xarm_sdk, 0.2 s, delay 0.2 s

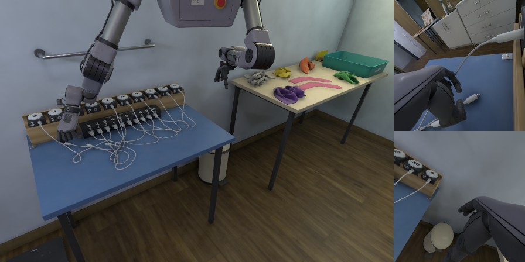R 190 -251 205, 0 0 -100, 100 0 0, 96, tips 15 -12 123, 26 105 124, 5 106 125, -16 106 122, -40 102 103. L 129 589 35, 8 -1 -100, 86 -50 7, 6, tips 15 -32 108, 22 -61 109, 5 -44 74, -11 -41 65, -27 -38 59. Base. Camera -948 399 695, 77 -34 -54, -38 -92 4
right.set_servo_cartesian([190.5, -250.6, 205.1, 180.0, 0.1, 90.0])
right.set_gripper_position(850)
right.move_thumb(15.0, -12.1, 123.1)
right.move_index(25.9, 105.4, 124.4)
right.move_middle(5.0, 106.3, 125.3)
right.move_ring(-16.1, 106.2, 121.7)
right.move_little(-39.7, 102.0, 103.2)
left.set_servo_cartesian([128.9, 589.1, 34.6, 175.8, -1.9, 60.2])
left.set_gripper_position(53)
left.move_thumb(15.2, -31.6, 108.4)
left.move_index(22.2, -61.5, 109.5)
left.move_middle(5.0, -43.6, 73.5)
left.move_ring(-11.4, -40.5, 65.3)
left.move_little(-27.1, -38.0, 58.6)
base.move(0.0, 0.0, 0.0)

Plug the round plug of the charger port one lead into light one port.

right.set_servo_cartesian([190.1, -250.2, 204.8, 180.0, 0.0, 90.0])
left.set_servo_cartesian([127.7, 588.2, 24.4, 176.3, -2.2, 62.0])
left.set_gripper_position(54)
left.move_thumb(14.8, -32.2, 107.8)
left.move_index(22.1, -61.7, 109.5)
left.move_middle(5.0, -43.7, 73.7)
left.move_ring(-11.5, -40.4, 65.7)
left.move_little(-27.1, -38.0, 59.3)
base.move(0.1, 0.0, 0.0)
